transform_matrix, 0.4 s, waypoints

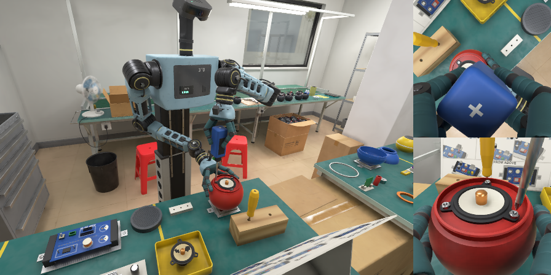R 433 -56 99, 95 -1 -31, -2 -100 0, 112, tips 19 -65 130, 19 66 130, -19 70 128, -19 -70 128. L 420 -84 297, 16 -22 -96, -86 -52 -3, 29, tips 20 21 129, 19 -24 131, -19 -15 129, -19 12 127. Base. Camera 897 -499 614, -72 54 -43, 58 81 4
right matrix: 0.311 -0.017 0.950 0.433 -0.008 -1.000 -0.015 -0.056 0.950 -0.003 -0.311 0.099; gripper: 0.112; thumb: 0.019 -0.065 0.130; index: 0.019 0.066 0.130; middle: -0.019 0.070 0.128; ring: -0.019 -0.070 0.128
left matrix: 0.492 -0.855 0.163 0.420 -0.828 -0.517 -0.218 -0.084 0.270 -0.028 -0.962 0.297; gripper: 0.029; thumb: 0.020 0.021 0.129; index: 0.019 -0.024 0.131; middle: -0.019 -0.015 0.129; ring: -0.019 0.012 0.127
base: 0.000 0.000 0.000

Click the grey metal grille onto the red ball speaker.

right matrix: 0.305 -0.006 0.952 0.434 0.000 -1.000 -0.006 -0.056 0.952 0.002 -0.305 0.098; thumb: 0.019 -0.076 0.125; index: 0.019 0.076 0.124; middle: -0.019 0.080 0.122; ring: -0.019 -0.080 0.122
left matrix: 0.637 -0.744 0.202 0.447 -0.721 -0.667 -0.187 -0.052 0.274 -0.026 -0.961 0.332; gripper: 0.015; thumb: 0.018 -0.001 0.120; index: 0.019 0.012 0.113; middle: -0.017 0.012 0.113; ring: -0.019 -0.010 0.115
